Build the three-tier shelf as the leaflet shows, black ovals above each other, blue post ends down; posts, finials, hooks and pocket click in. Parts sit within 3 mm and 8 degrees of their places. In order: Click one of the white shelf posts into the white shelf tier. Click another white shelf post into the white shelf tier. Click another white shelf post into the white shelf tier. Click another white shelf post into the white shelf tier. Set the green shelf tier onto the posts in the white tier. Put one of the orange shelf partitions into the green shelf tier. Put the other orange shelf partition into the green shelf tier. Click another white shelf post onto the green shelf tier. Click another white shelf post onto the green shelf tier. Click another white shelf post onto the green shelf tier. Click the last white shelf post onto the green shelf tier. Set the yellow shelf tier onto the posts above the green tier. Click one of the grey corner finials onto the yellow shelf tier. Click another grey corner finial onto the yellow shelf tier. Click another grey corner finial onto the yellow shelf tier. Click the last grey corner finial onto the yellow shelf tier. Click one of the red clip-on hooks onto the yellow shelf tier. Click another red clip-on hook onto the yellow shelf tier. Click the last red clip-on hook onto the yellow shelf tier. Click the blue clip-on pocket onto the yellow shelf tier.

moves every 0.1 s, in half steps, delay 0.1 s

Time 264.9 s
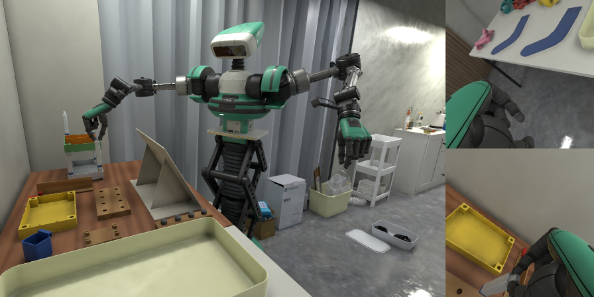C515 R377555483500600501414500449001t515534624i516556625m507545563r490542556l478542551e394508581 L592553426500600500510500599011t515472624i516435625m506457574r490459566l479461560e631476521

R412464562
R412462562500498500500
R413462561
R415462560
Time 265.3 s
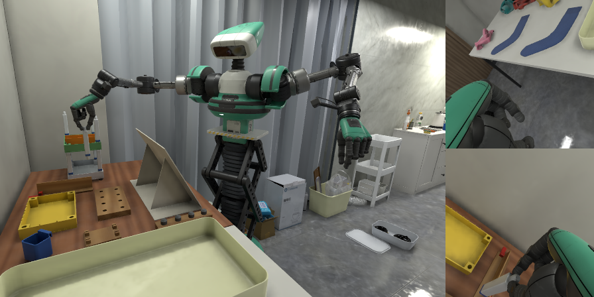C515 R360548495500600501414501449001t515534624i516556625m507545563r490542556l478542551e394505593 L592553426500600500510500599011t515472624i516435625m506457574r490459566l479461560e631476521

R415460560
R415458560
R413460561
R414462558
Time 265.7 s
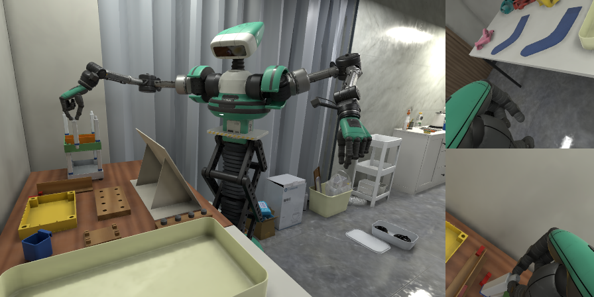C515 R340539509500600501415501448001t515534624i516556625m507545563r490542556l478542551e394503599 L592553426500600500510500599011t515472624i516435625m506457574r490459566l479461560e631476521

R424474552
R442488539
R464500525501498502500
R483502511
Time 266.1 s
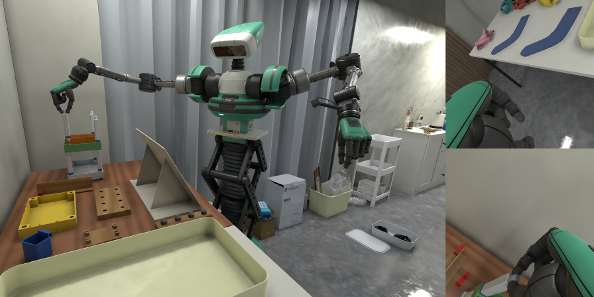C515 R326534518500600500415501448001t515534624i516556625m507545563r490542556l478542551e394501599 L592553426500600500510500599011t515472624i516435625m506457574r490459566l479461560e631476521

hold
hold
hold
R503506501498496504500
R506514501496492505500
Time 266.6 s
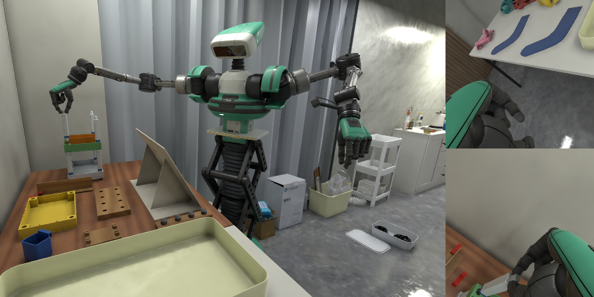C515 R325535519500600501415500447001t515534624i516556625m507545563r490542556l478542551e394501599 L592553426500600500510500599011t515472624i516435625m506457574r490459566l479461560e631476521

R504518502
R503516501498496501500
R500518500
R499516498
